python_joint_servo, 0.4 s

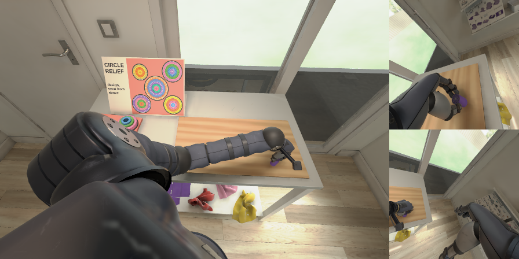R joints 91 35 -64 117 -115 105 -108, 499 -101 450, 0 0 -100, 100 0 0, 96, tips 15 -12 123, 21 106 124, 4 106 125, -13 107 122, -28 104 102. L joints 26 13 -33 87 13 -67 19, 586 90 75, 0 0 -100, -97 25 0, 19, tips 15 -30 124, 24 -64 126, 6 -64 125, -10 -40 58, -21 -40 53. Torso joints 807. Base. Head 49 52. Camera 100 57 712, 40 47 -79, 75 -66 0
right.servo_j([1.586, 0.603, -1.123, 2.044, -2.010, 1.838, -1.878])
right.gripper.move(0.096)
right.move_thumb(0.015, -0.012, 0.123)
right.move_index(0.021, 0.106, 0.124)
right.move_middle(0.004, 0.106, 0.125)
right.move_ring(-0.013, 0.107, 0.122)
right.move_little(-0.028, 0.104, 0.102)
left.servo_j([0.447, 0.225, -0.581, 1.525, 0.225, -1.169, 0.330])
left.gripper.move(0.019)
left.move_thumb(0.015, -0.030, 0.124)
left.move_index(0.024, -0.064, 0.126)
left.move_middle(0.006, -0.064, 0.125)
left.move_ring(-0.010, -0.040, 0.058)
left.move_little(-0.021, -0.040, 0.053)
torso.move(0.807)
base.move(0.000, 0.000, 0.000)
head.move(0.856, 0.906)

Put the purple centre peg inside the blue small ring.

left.servo_j([0.458, 0.228, -0.575, 1.557, 0.233, -1.209, 0.331])
left.gripper.move(0.004)
left.move_thumb(0.016, -0.044, 0.120)
left.move_index(0.023, -0.056, 0.124)
left.move_middle(0.006, -0.058, 0.123)
left.move_ring(-0.011, -0.041, 0.056)
left.move_little(-0.021, -0.040, 0.052)
